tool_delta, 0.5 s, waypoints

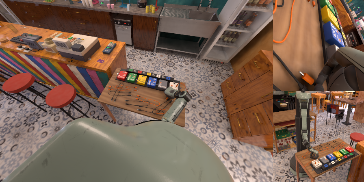R 329 809 469, 26 94 21, -63 0 78, 0, tips 22 47 129, 25 63 132, 8 54 76, -14 52 67. Base. Head 38 57. Camera 817, 0 83 55, 100 0 0

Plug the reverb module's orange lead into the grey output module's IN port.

R526525494t501507496i501494496m500500500r500499500 B500500500 E499500
